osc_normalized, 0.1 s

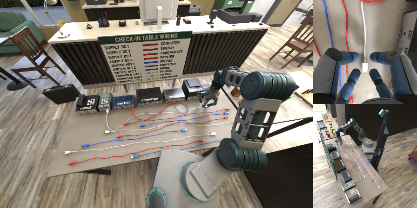R 585 -51 62, 0 0 -100, 94 -34 0, 37, tips 0 -28 158, 28 0 157, 0 28 158, -28 0 158. Base. Head 16 54. Camera 10 183 721, 57 16 -81, 27 -96 0

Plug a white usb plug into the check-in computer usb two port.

[0.006, -0.014, -0.055, -0.004, -0.002, -0.006, 0.54, 0.000, 0.000, 0.000, 0.000, 0.000, 0.000, 0.000, 0.000, 0.000, 0.000, 0.000, 0.000, 0.000, 0.000, 0.000, 0.000, 0.000]
